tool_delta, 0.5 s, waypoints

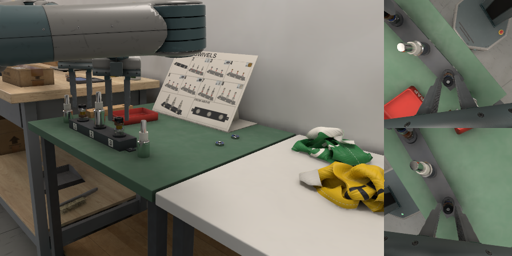R -205 232 900, 0 100 0, 99 0 15, 35. L -362 233 1053, 0 100 0, -98 0 -22, 34. Base. Camera 323, 1 28 96, 100 -4 0

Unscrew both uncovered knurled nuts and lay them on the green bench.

R500500500500500629500 L500500500500500629500 B500500500
